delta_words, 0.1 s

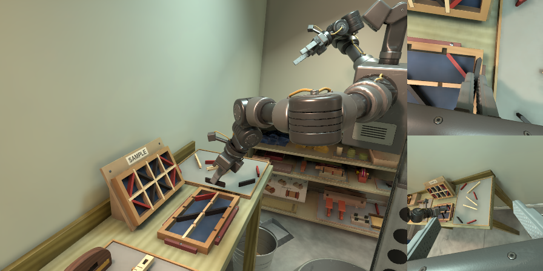R 431 57 1300, -80 58 -19, 9 42 90, 110. L 49 436 837, -41 88 24, 50 0 86, 6. Camera 509, 1 32 95, 100 -2 0

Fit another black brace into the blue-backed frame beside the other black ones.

R away 1 tipaway 0 L left 6 down 1 near 38 cw 10 close 6
